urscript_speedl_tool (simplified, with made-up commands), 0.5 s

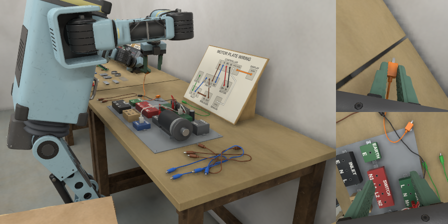R -74 324 1453, -7 99 13, 90 1 43, 60. L -125 431 1841, 63 52 57, 77 -47 -43, 16. Base. Camera 518, 0 35 94, 100 0 0

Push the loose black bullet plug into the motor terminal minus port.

right: speedl(in_tool([0.185, 0.035, 0.146, 0.01, 0.59, 0.00]), a=5)
right: rq_move(115)
left: speedl(in_tool([0.000, 0.000, 0.000, 0.00, 0.00, 0.00]), a=5)
left: rq_move(255)
set_base([0.000, 0.000, 0.000])
